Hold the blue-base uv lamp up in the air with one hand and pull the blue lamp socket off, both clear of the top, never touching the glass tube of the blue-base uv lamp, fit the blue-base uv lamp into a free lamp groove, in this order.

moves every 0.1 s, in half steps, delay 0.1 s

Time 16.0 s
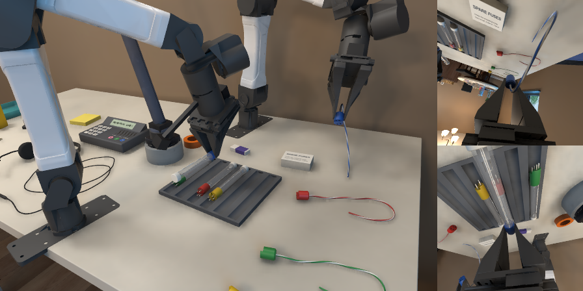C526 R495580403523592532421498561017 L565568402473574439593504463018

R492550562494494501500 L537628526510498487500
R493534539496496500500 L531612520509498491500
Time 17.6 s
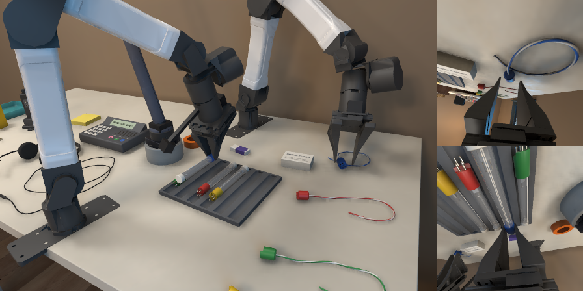C526 R495585411522592531419499559017 L571592405479579443593499464036

hold
hold
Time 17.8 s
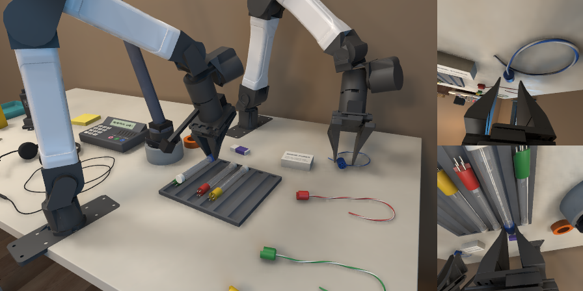C526 R495585411522592531419499559017 L571592405479579443593499464036

hold
hold
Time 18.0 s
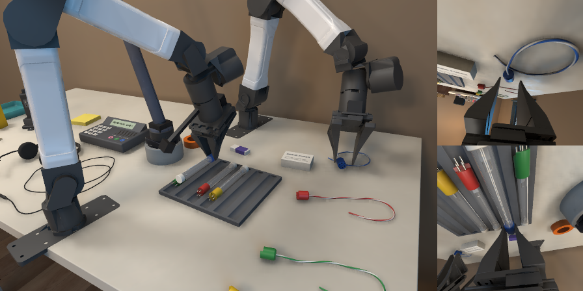C526 R495585411522592531419499559017 L571592405479579443593499464036

hold
hold
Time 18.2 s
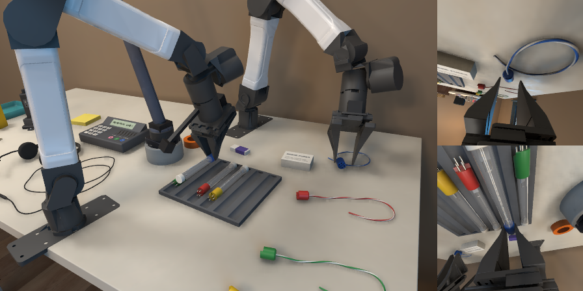C526 R495585411522592531419499559017 L571592405479579443593499464036

hold
hold
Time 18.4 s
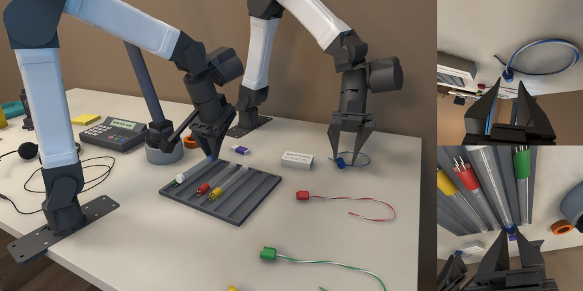C526 R495585411522592531419499559017 L571592405479579443593499464036

R500518502504502498500 L504476503500500500503
R505528505509502495500 L509444505498500498505
R503534506 L511412511
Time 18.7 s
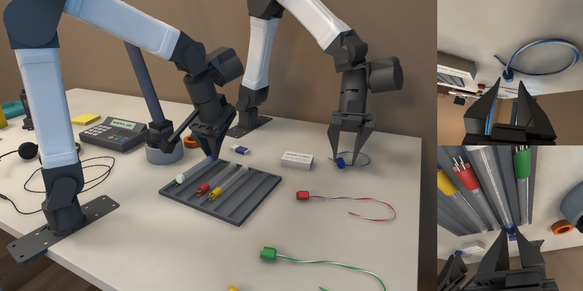C526 R495587411523592532419500559017 L570592406478579443593500464041

R502528504 L516392514493500495504
R504524500 L514384518
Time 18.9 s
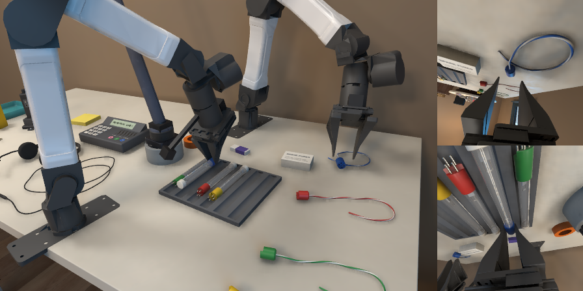C526 R495589412524591534419499559017 L571585407478580444593500464045

R502524498 L511390521
L504420518
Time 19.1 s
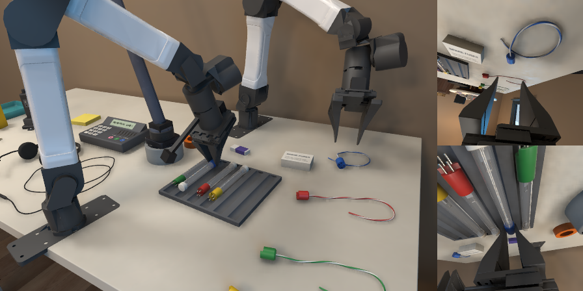C526 R496590412526590535419500559017 L572576409479579442593499464045

R496516499500500504500 L501454510
hold
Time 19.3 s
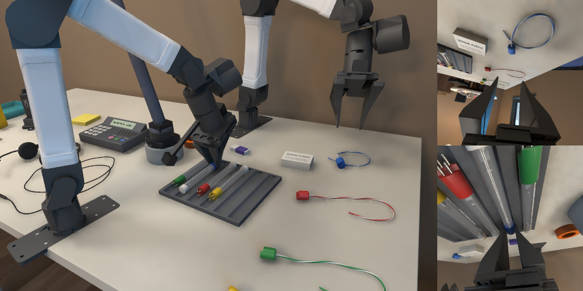C526 R496592412525590535419500559017 L573570410479579442593498464045

hold
R498508498500500502510
